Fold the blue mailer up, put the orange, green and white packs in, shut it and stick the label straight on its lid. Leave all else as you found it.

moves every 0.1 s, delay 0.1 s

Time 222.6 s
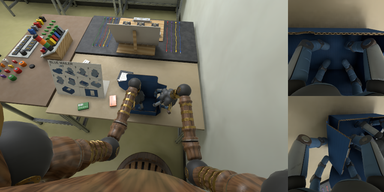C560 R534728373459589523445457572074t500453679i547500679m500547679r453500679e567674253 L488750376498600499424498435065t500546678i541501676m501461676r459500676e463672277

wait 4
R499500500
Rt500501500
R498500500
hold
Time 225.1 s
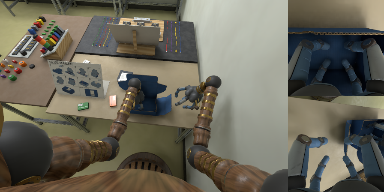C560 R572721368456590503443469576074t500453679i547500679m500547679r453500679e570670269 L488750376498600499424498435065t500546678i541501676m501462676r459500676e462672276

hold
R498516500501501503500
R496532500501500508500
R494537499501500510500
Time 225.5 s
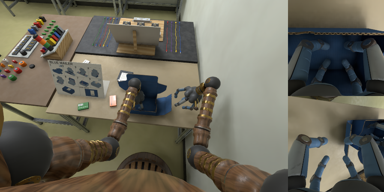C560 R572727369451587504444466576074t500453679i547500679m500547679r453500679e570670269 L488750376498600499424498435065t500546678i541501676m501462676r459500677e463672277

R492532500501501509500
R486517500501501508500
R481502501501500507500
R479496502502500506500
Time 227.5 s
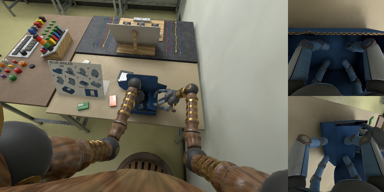C560 R529732372439579505450457575075t500453679i547500679m500548679r453500679e565671265 L488750376498600499424498435065t500546678i541501676m501462676r459500676e463672277

R485509501499501483500
R491510501501503488500
R497510499503505493500
R501507498507508499500m501500500
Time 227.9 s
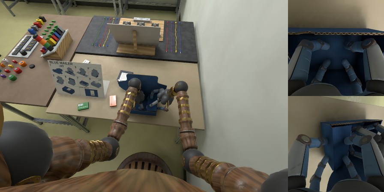C560 R527736372452587508447464577075t500453679i547501679m499547679r453500679e564672263 L489750376498600499424498435065t500546678i541501676m501462676r459500676e463672277

R504504498510511504500
R505503498512513507500
R505502499512513507500t500501500i499499499
R504502499512513507500i498498499
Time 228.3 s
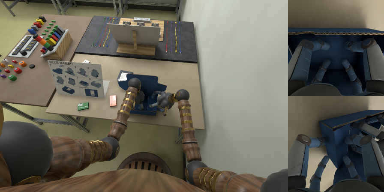C560 R529737373449580530464448578076t500452679i549501680m500547679r453500679e568674248 L488750376498600499424498435065t500546678i541501676m501461676r459500677e463672277

R503502500513514507500i497498499
R502502501513514507500i496498499
R502501502513513508500t500503500
R501501503514513508500i495498499
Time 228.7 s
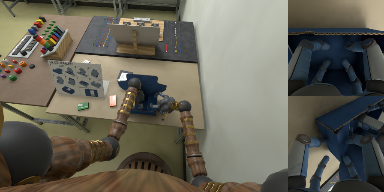C560 R531737374449569552484433573077t500450679i550500679m500547679r453500679e572675234 L488750376498600499424498435065t500546678i541501676m500462676r459500677e462672277

R500501504513513508500t500505499
R497501503508509506500i494498499e507498485
R495501503504504503500t500506499
hold
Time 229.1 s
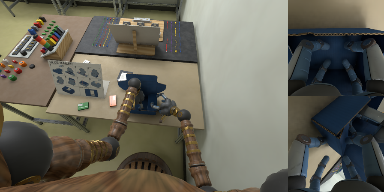C560 R532737374452560564496425566076t500451679i549500679m500547679r453500679e574674228 L488750377498600499424498435065t500546678i541501676m499461676r458501677e462672277

Ri494498498
Rt500505499i494498498
hold
R494503506502500502500t500506499i494498498
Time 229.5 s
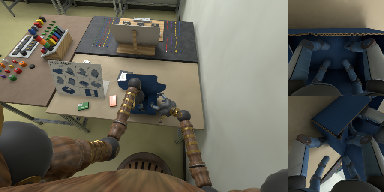C560 R532737374452560564496425566075t500453679i548501679m500547679r453500679e574674227 L488750377498600499424498435065t500546678i541500676m499461676r458501677e462672277

R494507509501499501500
R494510508
R494512505501501500500i495497500
R495511503501501496500t500499501
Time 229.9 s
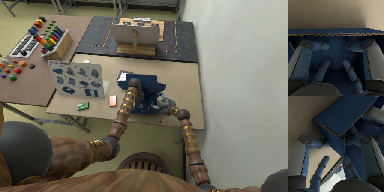C560 R532740376453560564493425565071t500459677i545500678m500550678r453500679e574674230 L488750377498600499424498435065t500546678i541500676m499461676r458501677e462672277

R496511502500500491500t500497502m499498501
R499510502498500487500t500496502i497497500m500496501
R502508501497500484500t500496501i499498500m500492500
R503508501496500483500m500490500
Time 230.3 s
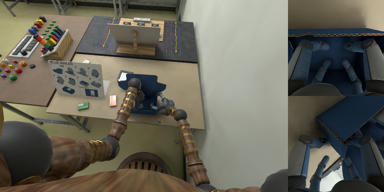C560 R533741376465567565479427564080t500454679i544500679m502554680r453500679e574674230 L488750377499600499424499435065t500545677i541500676m499460676r458501677e463672277

R503506501496501484500i500498500m499489499
R505503500497501489500i500498500m497488499
Rm495488498
Rm494487497
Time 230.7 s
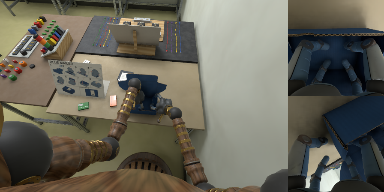C560 R534741376474572564470431566078t500453679i547500679m504552681r453500679e573674231 L489750376499600499424499435065t500545677i541500676m499460676r458501677e463672277

R504505500498501499500i499498500
Rm493486496
Rm492486496
Rt500503500i498499500m493490498r502500500
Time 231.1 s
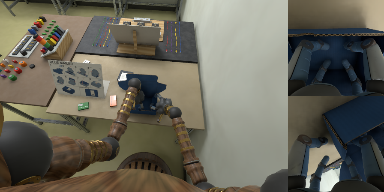C560 R533741377474572564470431566077t500453679i547500679m504550680r453500679e573674231 L489750376499600499424499435065t500545677i541500676m499460676r458501677e463672277

R501504502499499494500t500506500i499500500m496495499r505500500
R497503506499496488500m496496499r505500500
R494502509499495485500t500506500m497498499r505500500
R492500511500495484500t500504500r505500500
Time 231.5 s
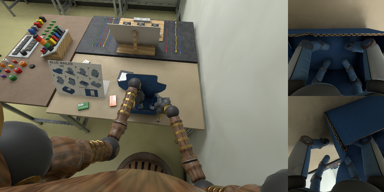C560 R532741379481576563457436564068t500459679i547501679m500547679r458500679e571675235 L488750376499600499424498435065t500545678i541500676m499461676r458501677e463672277

R490498510500495484500t500501500i498499500m500499500r501500500
R490498509500495484500t500506497i487499496m500488497r510500496
R491499509500494485500t500515493i474499490m500475491r522500490
R491499509501494486500t500521490i468499486m500469487r529500486
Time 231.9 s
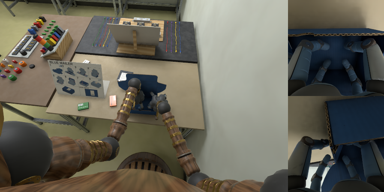C560 R528741383494578562437448558051t500467677i538501677m500537676r468500675e567675242 L488750376499600499424498435065t500545678i541500676m499461676r458501677e463672277

R495501506501497491500t500523488i467499482m500468483r530500483
R496502503500499497500t500523486i473498484m500474484r531502480
R496503502t500520488i481495490m500485492r528504483
R497505502500499500500t500521488i481495490m499484491r528504483
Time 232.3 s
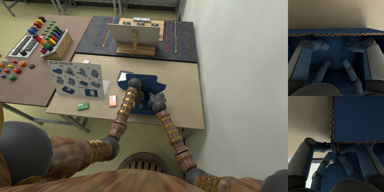C560 R528741385499578563432454557019t500477672i516505666m501515666r480495670e566675244 L488750376498600499424498435065t500546678i541500676m499461676r458501677e462672277

R497506502t500520489
R496506502t500518490r524506485
R495505503m498485491r521507486
R495505503
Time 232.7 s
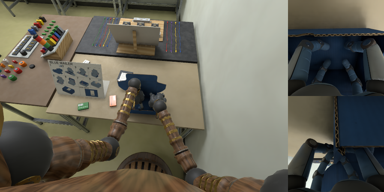C560 R529742385499578563431454556014t500481671i513505667m502515667r486493669e566675245 L488750377498600500424498435065t500545678i541500676m499461676r458501677e463672277

hold
hold
hold
hold
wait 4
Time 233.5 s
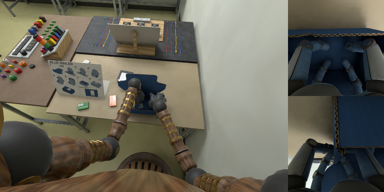C560 R529742385499578563431454556014t500481671i513505667m501515667r486493669e566675245 L488750377498600500424498435065t500545678i541500676m499461676r458501677e463672277

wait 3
R495507504t500513492i488495492m499487492r517507488
R496510505t500510495i492495496m499491496r513507492
R496512506t500507497i496495498m499494498r509507495
R497514506t500505498i498495499m498496499r506506496
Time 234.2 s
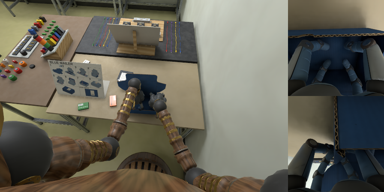C560 R529743386499578563431454556013t500482670i513505667m502515667r487494668e565675246 L488750377498600500424499435065t500545678i541499676m498460676r457501677e463672277

R497515506t500503499i499495499m498498499r504506498
R497515506t500502500i499495500m498498499r503506499
R497513506t500501500i499495500m498499500r502506500
R498511505i499495501
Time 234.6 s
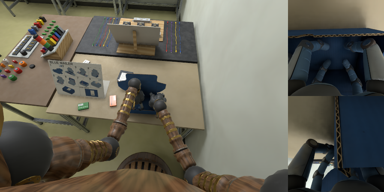C560 R529747388499578563431454556015t500482671i515504668m502516668r486494668e565674248 L488750377498600500424499435065t500545678i541500676m498460676r457501677e463672277

R498509503i500496500m498499500r502506499
hold
Rt500501500m498499500r502506500
Ri500496500
